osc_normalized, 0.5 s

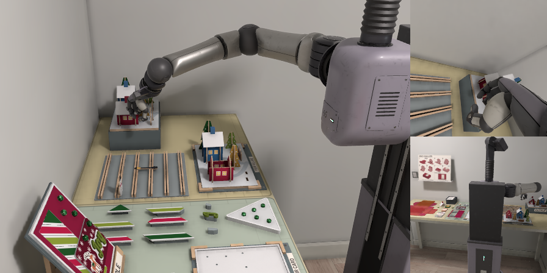R 572 -359 125, 0 0 -100, 66 -76 0, 7, tips 14 25 90, 15 53 91, 6 36 62, -8 34 55. Base. Camera 488 796 614, -10 -90 -43, -99 10 1

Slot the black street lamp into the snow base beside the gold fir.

[-0.080, 0.282, -0.236, 0.006, 0.007, -0.534, 0.81, 0.000, 0.000, 0.000, 0.000, 0.000, 0.000, 0.000, 0.000, 0.000, 0.000, 0.000, 0.000, 0.000, 0.000, 0.000]
